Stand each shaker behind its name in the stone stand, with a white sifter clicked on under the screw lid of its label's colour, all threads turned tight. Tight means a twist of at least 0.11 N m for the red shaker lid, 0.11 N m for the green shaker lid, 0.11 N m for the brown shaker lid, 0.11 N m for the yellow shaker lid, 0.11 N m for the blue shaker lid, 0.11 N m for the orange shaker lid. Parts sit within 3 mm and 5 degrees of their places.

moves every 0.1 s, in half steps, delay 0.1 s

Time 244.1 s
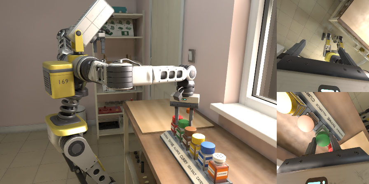C514 R544585453500600499405500531042e483527414 L431523614500600500557500418110e368496634

hold
hold
hold
R500502500500546500500
R500502500500592500500
R500502500500608500500
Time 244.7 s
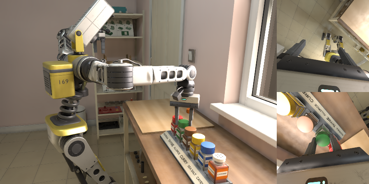C514 R544585453500600499410500544042e483527414 L432523614500600500557500418110e368496634

R500502500500608500500
R500502500500608500500e502502501
R500502500500608500500
R500502500500608500500
R500502500500608500500
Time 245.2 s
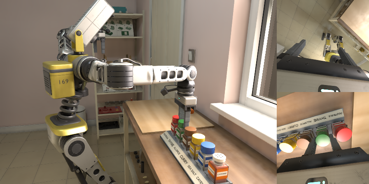C514 R544585453500600500492500600042e483526414 L432522614500600500557500418110e368496634

R500502500500608500500e500502500
R500502500500608500500
R499502502500608500500
R499504502500610500500
R500504500502610501500e500502500
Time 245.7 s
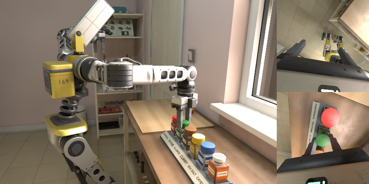C514 R544586452500600500582500558042e483525414 L432523614500600500557500418110e368496634

R500504500502608501500
R499504502500608500500
R499504502500600500500
R501502502502562501500
hold
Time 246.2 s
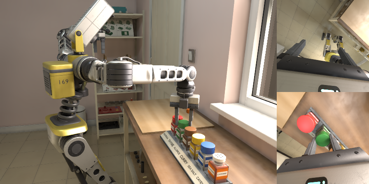C514 R544586452500600500592500460042e483525414 L432523614500600500557500418110e368496634

hold
R499502502500500500500
hold
hold
R500502500502498501511
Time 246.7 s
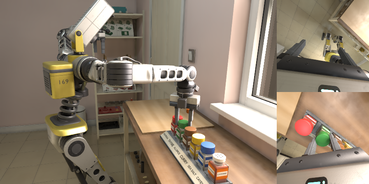C514 R544586452500600500587500452042e483525415 L432523614500600500557500418110e368496634

hold
hold
R502500501500500500500
R500500500500492500500
R500500500500454500500
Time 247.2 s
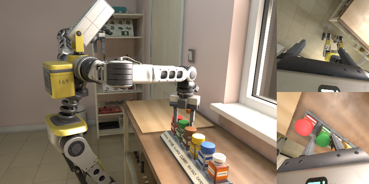C514 R544586453500600500588500452053e483525415 L432523614500600500557500418110e368496634

R500500500500412500500e499510498
R500500500500394500500
R500500500500392500500
R500502500500392500500
R500500500500392500500
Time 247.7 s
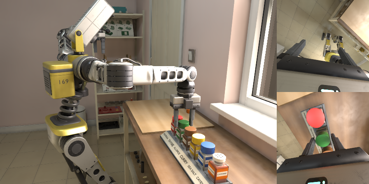C514 R544586453499600500596501526053e483526414 L432523614500600500557500418110e368496634

R500500500500392500500
R500500500500392500500
R500500500500392500500e497506497
R500500500500392500500
R500500500500392500500
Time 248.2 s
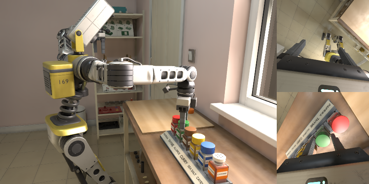C514 R544586452499600500526501596053e483526414 L432522614500600500557500418110e368496634

R500500500500390500500
R500500500500390500500
R500500500500392500500e500504500
R500500500502392501500
R500500500502392501500
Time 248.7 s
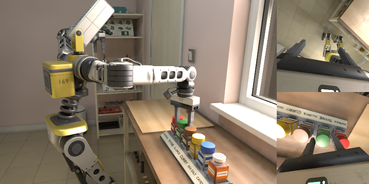C514 R544586453500600499430501571053e483526414 L432523614500600500557500418110e368496634

R500500500500392500500
R500500500500392500500e502504501
R500500500500392500500
R500500500500392500500
R500500500500392500500
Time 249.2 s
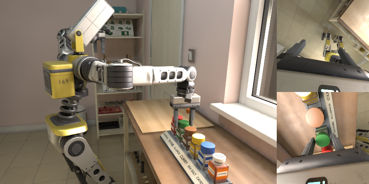C514 R544586453500600500403500475053e483526414 L432522614500600500557500418110e368496634

R502500501500392500500e497506497
R500500500500392500500
R500500500500398500500
R500500500500438500500
R500500500500480500500
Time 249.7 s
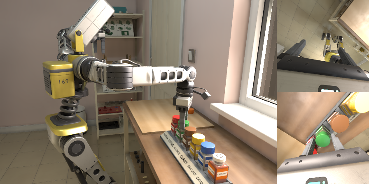C514 R544586453500600500471500404053e483527414 L432523614500600500557500418110e368496634

hold
hold
R500500500500500500460
R500500500500500500460
R500500500500500500460
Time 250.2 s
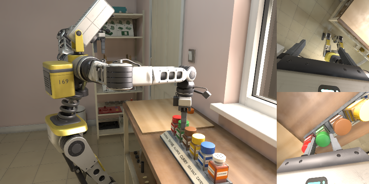C514 R544586453500600500480500402043e483527414 L432523614500600500557500418110e368496634

R500500500500500500490
R500500500500508500490
R500500500500544500490
R500502500500582500500
R500502500500600500500e502504501
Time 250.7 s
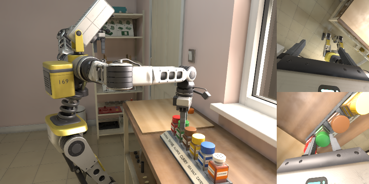C514 R544586452500600500457500410043e483526414 L432523614500600500557500418110e368496634

R500502500500604500500
R500502500500604500500
R500502500500602500500
R500502500500602500500
R500502500500604500500
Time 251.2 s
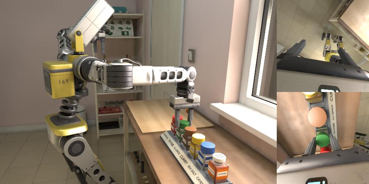C514 R544586452500600500401500486043e483526414 L432523614500600500557500418110e368496634

R500502500500604500500e502506501
R500502500500604500500
R500502500500602500500
R500502500500602500500
R500502500500604500500
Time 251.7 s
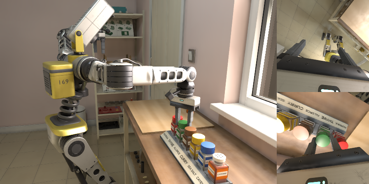C514 R544586452500600500434500575043e483526414 L432523614500600500557500418110e368496634

R500502500500604500500
R499502502500604500500e504506501
R499504502500604500500
R500504500502602501500
R500504500502602501500
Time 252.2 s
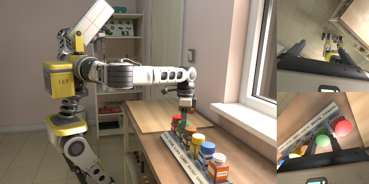C514 R544587452500600500527500596043e483526414 L432522614500600500557500418110e368496634

R499504502500604500500
R499504502500604500500
R499504502502602501500e502504501
R499504502502602501500
R499504502500602500500
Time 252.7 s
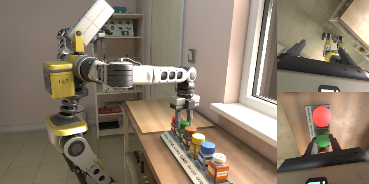C514 R544587452500600500595500530043e483526414 L432523614500600500557500418110e368496634

R499504502500596500500
R500504500502560501500
R500504500502526501500
hold
hold
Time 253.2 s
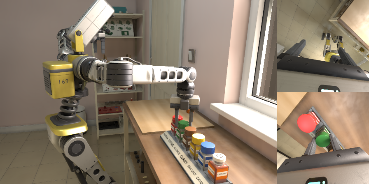C514 R544587453500600501597500476043e483525414 L432523614500600500557500418110e368496634

R500500500500500500500
hold
hold
hold
R500500500500500500513
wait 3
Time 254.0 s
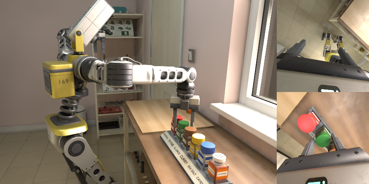C514 R544587453500600501597500476056e483525414 L432523614500600500557500418110e368496634

hold
R500484500500502500500
R501462502
R508446523
R515444548499496502500
R524464574499492502500
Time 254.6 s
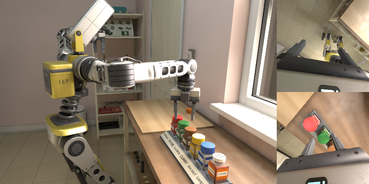C514 R545578456500600501597500475056e484525415 L431522614500600500557500418110e368496634

R530488590500490500500
R532508597500488500500
R532520597500488500500
R532526597500488500500
R532526595501486498500
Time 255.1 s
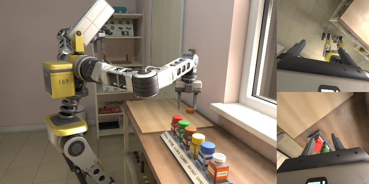C514 R554577481499600500599501485056e504535427 L432523614500600500557500418110e368496634

R530526595501486498500
R530526596500486500500e550524577
R532526597500484500500
R532524595501484498500
R530526595501486498500
